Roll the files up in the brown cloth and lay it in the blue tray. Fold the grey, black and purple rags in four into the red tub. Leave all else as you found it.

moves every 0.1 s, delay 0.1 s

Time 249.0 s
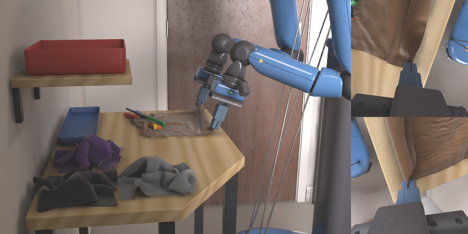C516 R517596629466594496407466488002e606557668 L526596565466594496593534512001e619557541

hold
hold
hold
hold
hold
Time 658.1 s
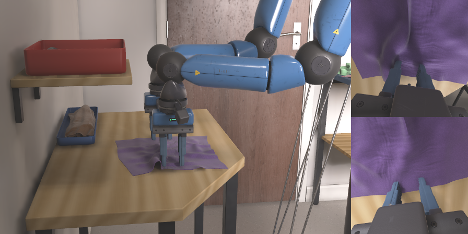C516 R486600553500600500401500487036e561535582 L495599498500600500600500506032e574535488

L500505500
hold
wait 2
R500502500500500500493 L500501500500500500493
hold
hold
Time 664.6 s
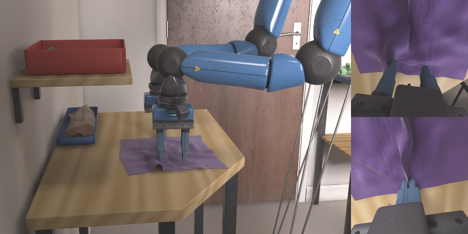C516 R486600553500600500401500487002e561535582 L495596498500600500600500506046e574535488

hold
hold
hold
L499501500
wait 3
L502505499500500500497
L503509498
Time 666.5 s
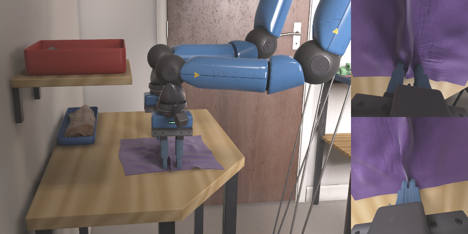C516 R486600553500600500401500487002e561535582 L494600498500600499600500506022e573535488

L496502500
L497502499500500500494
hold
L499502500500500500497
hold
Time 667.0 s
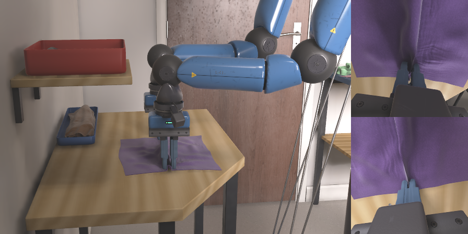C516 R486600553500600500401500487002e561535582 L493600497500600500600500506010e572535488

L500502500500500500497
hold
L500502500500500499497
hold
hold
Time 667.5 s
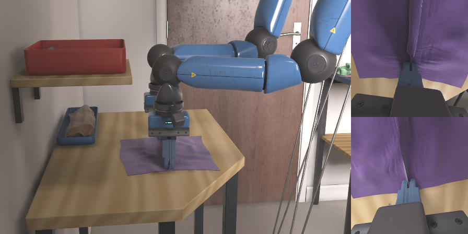C516 R486600553500600500401500487002e561535582 L492600497500600500600500506003e572535488

hold
hold
R501493501 L502493500500499500500
R503484501 L505484501500497500500
R505473502 L508473502500496501500
R508466503500500501500 L511466503500496501500
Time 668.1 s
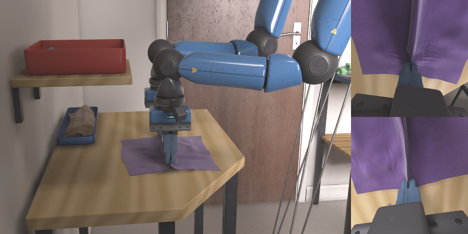C516 R487595553500600500401500487002e562535582 L494595498500600500600500510003e573535488

R512464505500500502500 L514464504500497502500
R514466506500499503500 L516465505499498503500
R515469507500499503500 L518468507499498503500
R516471509500499504500 L519472509500499503500
R521479513500499504500 L523480512500500503500
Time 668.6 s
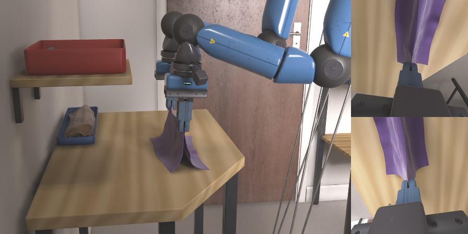C516 R494576556494600499401494486002e569537585 L502576501494600499599506514003e581537488

R527486517499500503500 L527486517499500504500
R530490520499500503500 L529490520499500504500
R531492521500500503500 L531492521500500503500
R532493521500500503500 L532493521500500503500
R532494521500500503500 L532494521500500503500
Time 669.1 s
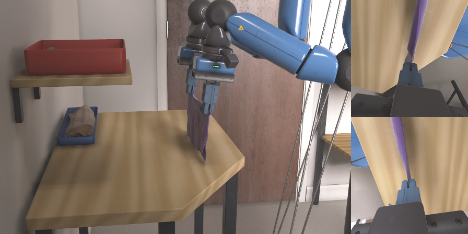C516 R509569567487599498402487485002e586539592 L518569511487599498598513514003e595539487

R532497521500500502500 L532497520
R532500520 L533500519
R532502519 L533502519500500500500
R533504519 L533503519
R532506518 L531506518501500499500
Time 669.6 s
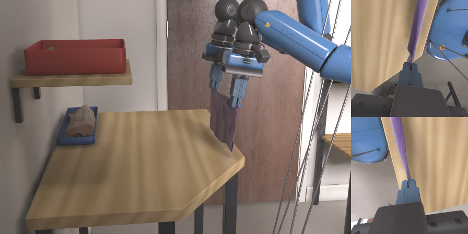C516 R528569578485599497402485485002e608537597 L536569522484599497598516514003e606539481

R529510516501500498500 L528510516501500498500
R522520511501500495500 L522520511501500495500
R514528505501500493500 L515529505501500492500
R509528502501500493500 L509528502501500492500
R505522501501500494500 L505521501501500495500
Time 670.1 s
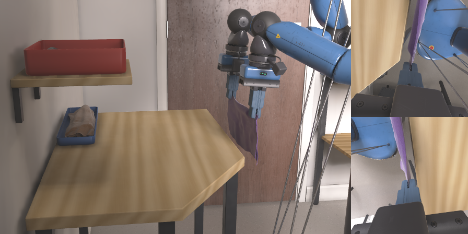C516 R540579584493600499401492485002e623532598 L549579528493600499599507514003e610538476

R503512500 L503511500501500497500
L502503500
L501500500
hold
hold
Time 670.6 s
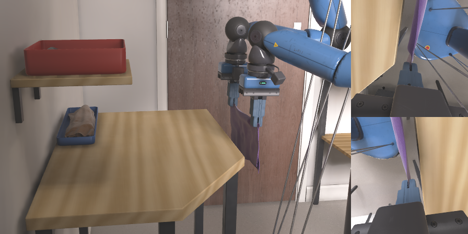C516 R541583584496600500401496485002e622532598 L550583528497600500599503514003e611538476

hold
hold
hold
hold
hold
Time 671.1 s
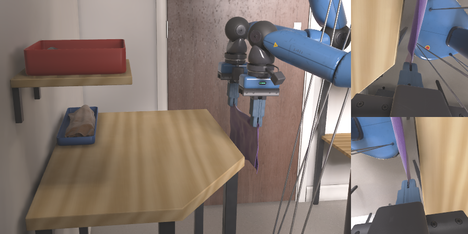C516 R541583584496600500401496485002e622532598 L550583528497600500599503514003e611538476

hold
R499500500 L499500500
R493504500500500499500 L494504499500499499500
R486508499500500498500 L487508498
R479512497500499498500 L479512497500500498500
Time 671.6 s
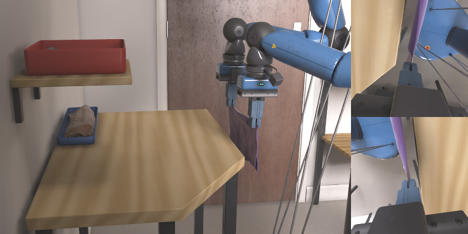C516 R539585584497600499401497485002e620532597 L548584528498600500599502515003e610538477

R473514496500499498500 L473513497500499498500
R468511496 L469511496500499499500
R466508495 L466509496
R465507495 L465507495
R465506495501500500500 L466506495
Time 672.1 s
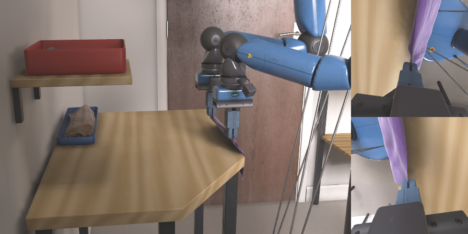C516 R523591582500600499401500484002e604538595 L532591526500600500599500516003e601539484

R466505496 L467506496
R467505496 L467506496500500500500
R466505495 L466505495
R465505495500500499500 L465504495500500499500
R465505495500500498500 L465504496
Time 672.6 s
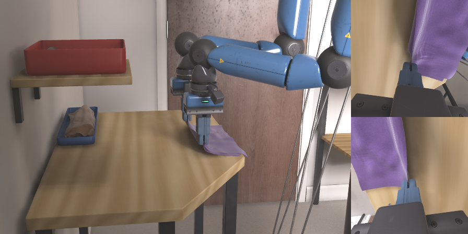C516 R504594579500600500401501484002e584539591 L513594523501600500599499515003e587538491

R465504496 L465504496500500499500
R466504496500500499500 L466505495500500498500
R468505496500500498500 L468505496500500498500
R475505496500500498500 L475504497
R481504497500500499510 L481504498500500499510
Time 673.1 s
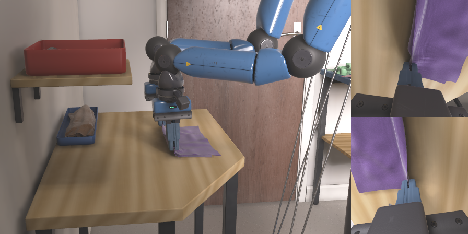C516 R485597577505600500401505484002e563536588 L494597521504600500599496515003e569533495

R488502498 L488503498
R493500499500500500524 L492500499500500500523
R493499499500500502500 L493499499500500502500
R492499499500500504524 L492499499500500504504
R492500499499500506500 L491499499499500506500
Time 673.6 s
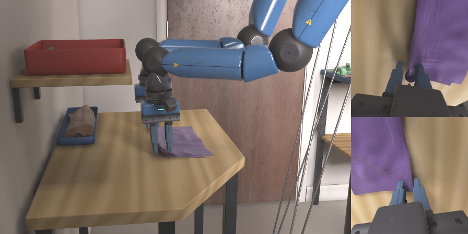C516 R478598576503600500401503484025e555534587 L488598520504600500599496515028e562530497

R491499499499500507500 L491499499499500507500
R491497499499500506500 L492497499499500506500
R491495499499500505500 L492496499499500504500
L495497500500500503500
R498499500500500501503
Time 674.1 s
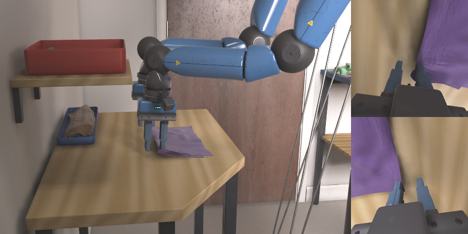C516 R474597575493600499401493484028e557534587 L483597519493600499599507515028e563530497

hold
hold
hold
R501500500
hold
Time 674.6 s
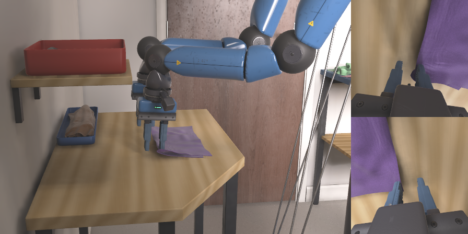C516 R474597575493600499402493484031e557534587 L483597519493600499599507515028e563531496

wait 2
R505494500498503499503 L499495501500503500505
R511488501497506499509 L497489503501507500512
R516484501495510500500 L496483506501510500500
R520482500494513500512 L496481508501513500514
R522487498495514499500 L498486510501515499500
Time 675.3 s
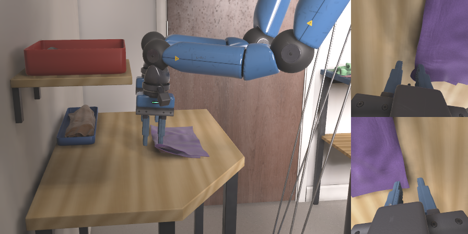C516 R478592575493600495400493494033e561536589 L481592521493600501600507506034e562530497

R522494495496515499500 L500493512501515498503
R521498494497516499500 L501498512501516498500
R521499493498515498505 L501499511500516498503
R521499492498515498500 L502499511500515498500
R521499493498516499500 L502499512501515498500
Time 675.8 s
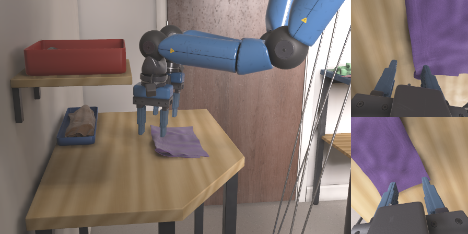C516 R490588573492599490403495523048e573538590 L481588527497600503597504476048e559528499

R521499493498516499500 L502499512501516498500
R520499493498515499505 L502499512501515498505
R520499493498515499500 L501498512501515498500
R520499493498515499500 L501499511500515498500
R518500493498515499500 L501500511500515498500
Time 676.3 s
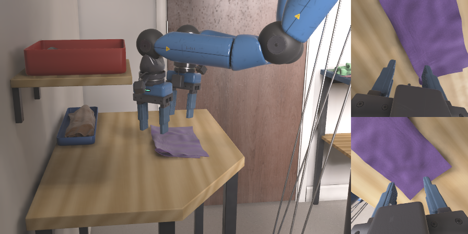C516 R501588569491599489414498551053e585539591 L482588534502600505586501449053e556526502

R516501492498515499504 L502500511501516498504
R510501490499515499500 L502500510501516498500
R504502488500515500500 L502501508501515498500
R501502488500516500500 L502502508502515498500
R501503488499516500503 L503503508502516498503
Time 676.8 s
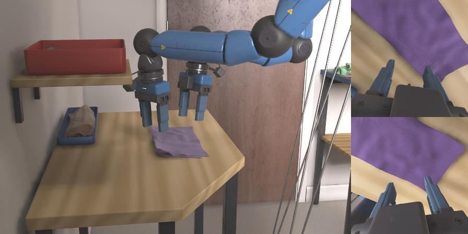C516 R508588564488599490433500574057e591539593 L483588539507600505567499426057e552523505

R501503488500515500500 L502502508501516498500
R501502488500515500500 L502502507501515498500
R501502488500516500500 L502503507501515498500
R502502488500516500503 L502502508501515498503
R502502488499515500500 L502502508502515498500
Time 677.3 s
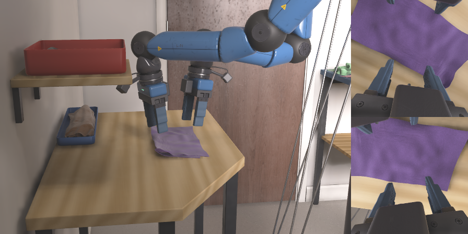C516 R509590557486599494459500591060e590539593 L484590543513599504541499409060e549520508

R501502488499514500500 L502502508502515498500
R501502490500512500500 L502502506501512499500
R501501493500509500500 L501501504500509499500
L501500502
R500500500500501500500
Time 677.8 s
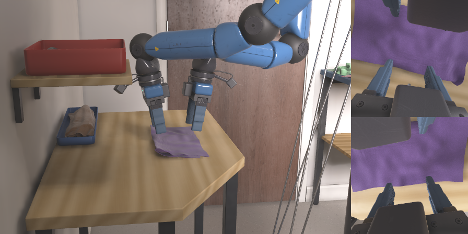C516 R509591551484599497482500598063e588539593 L485591547517599502517500401063e545516512

hold
hold
R499504498500501501500 L500504499501502500500
R499508496500503502500 L499509499501503500500
R499510496499503502500 L498510499500503500500
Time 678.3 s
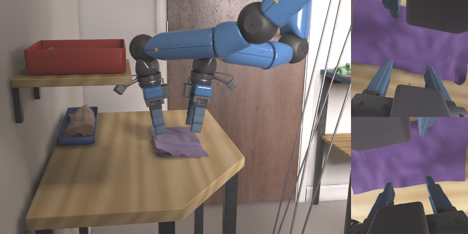C516 R509592551483599498485500599063e588539593 L485592547517598503515500401063e545516512

R498510496499503502500 L498510499500503500500
R499511498 L499511500
R500512499 L500512500
R500510500 L500510500
R500507500 L500507500
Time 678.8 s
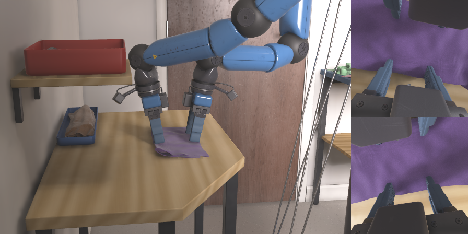C516 R509599549481598497488500599063e588539593 L485599547518598502511500401063e542512513

L500503500
hold
hold
R500503500500500500493 L501502499500500500493
hold
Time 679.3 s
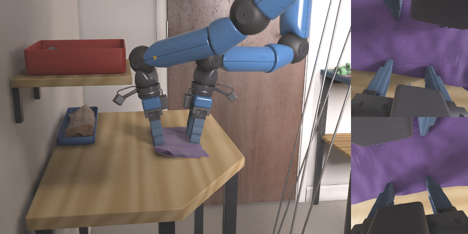C516 R509599549481598498488500599063e588539593 L485599547517599502512500401063e541511514

R500503501500500500493 L501502500500500500493
hold
R500503500500500499493 L500502499500500499493
hold
R500503501500500500493 L500502500500500500493
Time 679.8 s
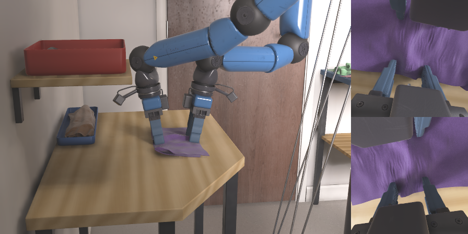C516 R508599549481598498488500599050e588539593 L485599547517599502511500401051e541511514

hold
R500503500500500500493 L501502499500500499493
hold
R500503501500500500493 L501502500500500500493
hold
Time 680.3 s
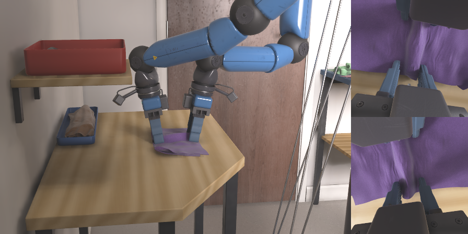C516 R508599549481598498488500599030e588539593 L485599547517598502511500401031e541511514

R501503500500500499493 L501502500500500500493
hold
R500503501500500500493 L500502499500500499493
hold
R500503501500500500493 L501502500500500500493
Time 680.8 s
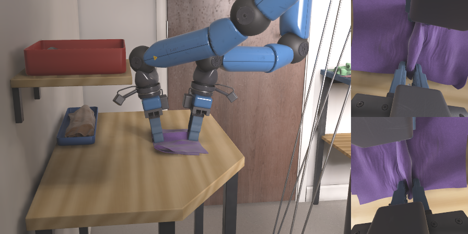C516 R508599549481598498488500599016e588539593 L485599547517598502511500401017e541511514

hold
R501503501500500499497 L500502500500500500496
hold
R500503501500500500497 L500502500500500499497
hold
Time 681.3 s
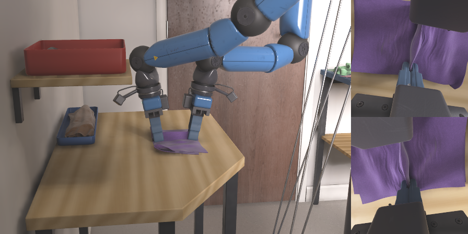C516 R508599549481598497488501599004e588539593 L485599547517599502511500401004e541511513

hold
R501499501 L500498499
R501494501 L500493499
R500489501 L499488500
R500486500 L501486500
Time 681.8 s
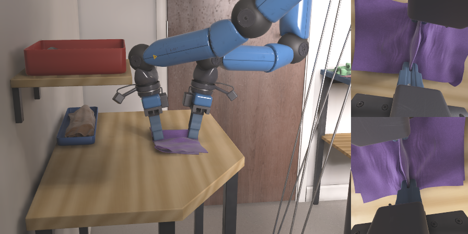C516 R508598549481598497488500599004e588539593 L485598547518598502511500401004e542512513

R501486500 L501486500
R501488500 L501489500
L501494500
R500499500 L500498500
hold
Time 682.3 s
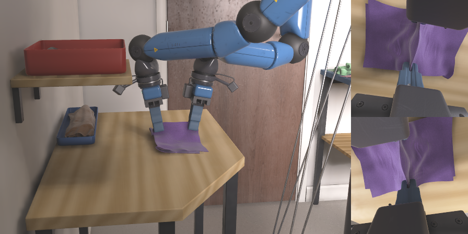C516 R509592550481598497488500599004e588539593 L485592547518598502511500401004e545515512

hold
hold
hold
R500494500 L500494500
R500487501 L500487500
R500480501500499501500 L500481501500499499500
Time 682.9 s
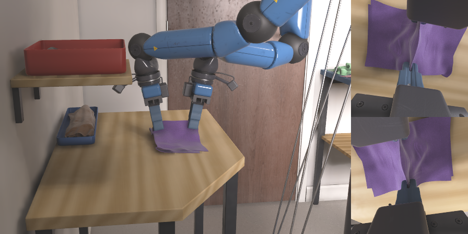C516 R508590550481598497488500599004e588539593 L485590547517598502512500401004e545515512

R501475502 L501476501
R501474503500498500500 L501474501500498499500
R501475504500496500500 L501475501500497499500
R501475506500495500500 L501475502500495499500
R501476507501494499500 L502475502500494500500
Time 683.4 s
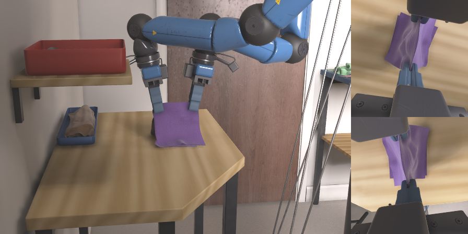C516 R509577551480598496484500599004e588539593 L485577547519598503516500401004e546517511

R501480506501494499500 L502479502500495500500
R501486504500496499500 L501486502500496500500
R500493502 L501493501
hold
L500500500
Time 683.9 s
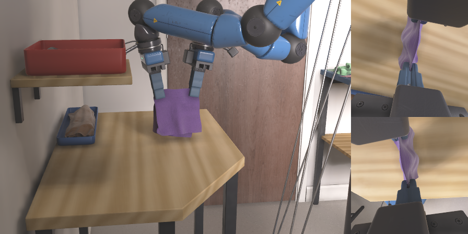C516 R509569554481598495477500597004e586539592 L486569548518598505523500403004e547517511

hold
hold
hold
hold
hold
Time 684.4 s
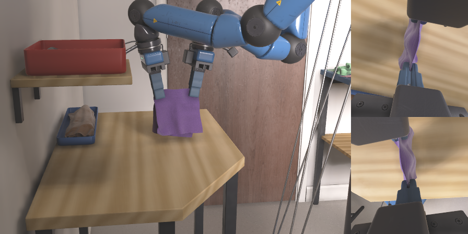C516 R509569554481598495477500597004e586539592 L486569548518598505523500403004e547517511

R500499500500499500500
hold
hold
R501500500
hold
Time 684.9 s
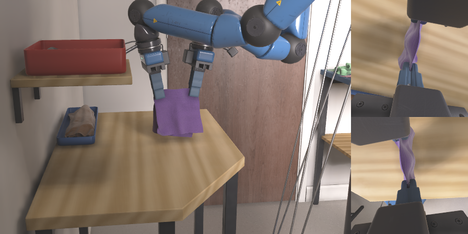C516 R509569554481598495476500597004e586539592 L486569548518598505523500403004e547517511

hold
hold
hold
hold
hold
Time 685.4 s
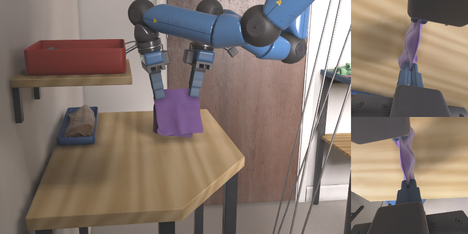C516 R509569554481598495476500597004e586539592 L486569548518598505523500403004e547517511

hold
hold
hold
hold
hold
R499498502501497500500 L501498499501496500500
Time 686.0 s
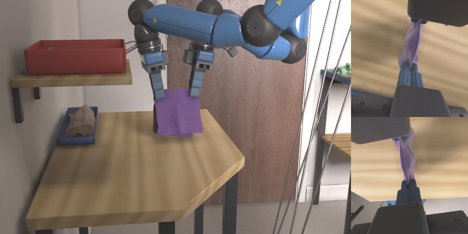C516 R509569554481598495476500597004e586539592 L486569548518598505523500403004e547517511

R499496504503493501500 L502496499502492501500
R499494506504489502500 L503494498503489502500
R499493508505486502500 L504492497504486503500
R499492509506485502500 L504491497505484503500
R498491508506485503500 L504492497505484503500
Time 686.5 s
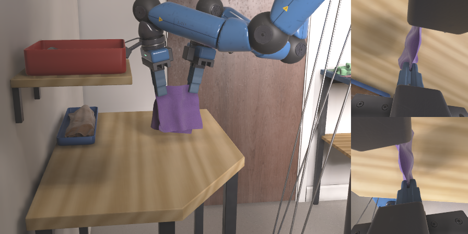C516 R508566557479598498459493591004e586539592 L487566547513598513541507409004e551521508

R498492508505484502500 L503492497505485503500
R498492508505484502500 L503492496505485503500
R497491506506485503500 L504491495505485504500
R497489502506485504500 L504489492505485505500
R496486496505486506500 L504487488505485506500
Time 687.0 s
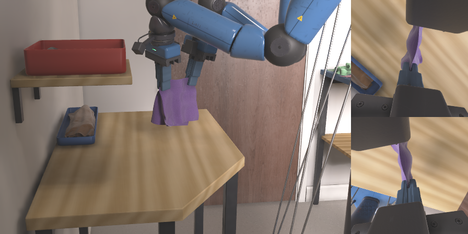C516 R507561561474597502435481573004e587539592 L489561545500597525565519426004e559527502

R495485491505486507500 L504486484504486506500
R494485488504486507500 L504485483503486507500
R494485487504486507500 L504485483503486507500
R494484487504486507500 L504485482504485507500
R494483487504486507500 L504484481504485508500
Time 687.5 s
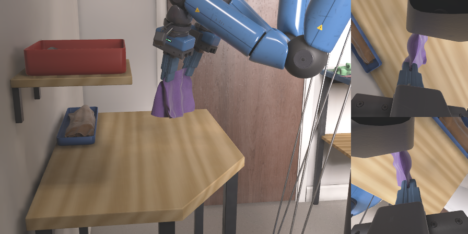C516 R504553555461592501421466551003e585539591 L491553536480594529579533449004e570533496

R494484487505486507500 L505484481504486508500
R494484487505486507500 L505484481504486507500
R494484487504486507500 L505484481503486507500
R493483486504486508500 L504484480503486507500
R493482482503487508500 L502482478503486507500
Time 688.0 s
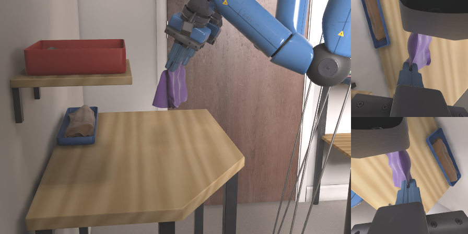C516 R500544548450586497416452525003e583539589 L494544525459587527584548474004e581537491

R492479477502488507500 L500479474502488507500
R490476470502489506500 L498477469501490507500
R489474465501491506500 L496475464500490507500
R488473463500491507500 L496473462500491507500
R488473462500491507500 L496472462500491506500
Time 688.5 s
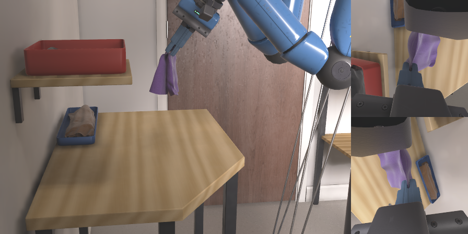C516 R495531532440579488420441506003e575538581 L493531508442579519580560493004e586538488

R489473462500491506500 L496473463500491506500
R490473464500491506500 L496473464500491507500
R489474464500491506500 L495474465500491506500
R487476463500492506500 L493476464500492505500
R482481463500495503500 L486482462500495503500
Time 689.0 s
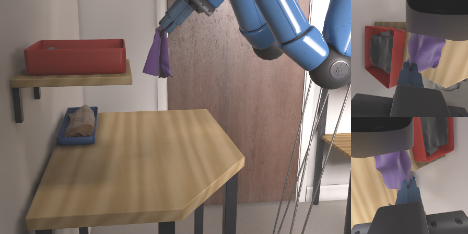C516 R489516511434572478427432493003e564533567 L491516488431572509573568507004e581537485

R479488463500498500500 L480488463500497500500
R481493470500499499500 L481493470500498498500
R485496479500499499500 L485497479
R488498490500500498500 L488498489500500499500
R488500497500500497500 L488499497500500498500
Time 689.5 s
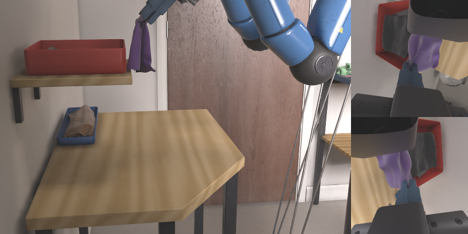C516 R479511495435572476427432490003e555525554 L482512471432573506573568509004e569534478

R482501499500500496500 L482500499501500496500
R475502498500500495500 L475502498501500495500
R472502497501499494500 L473503497501500494500
R473502496501499494500 L473503496501500494500
R474503496501500495500 L474502496501499494500
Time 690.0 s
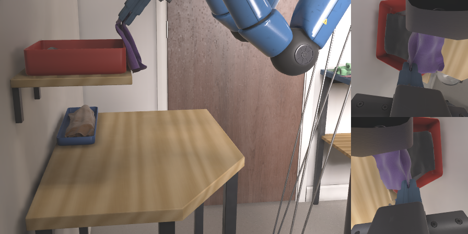C516 R467512494443578476421439489003e545518551 L470512470439578508579561510004e558528476

R474503497501500495500 L474502497501499495500
R475503497500500494500 L475503498501500495500
R476504498500500493500 L475505497500500494500
R475506497501500493500 L474506497500500493500
R473507496501500493500 L474507496501500493500
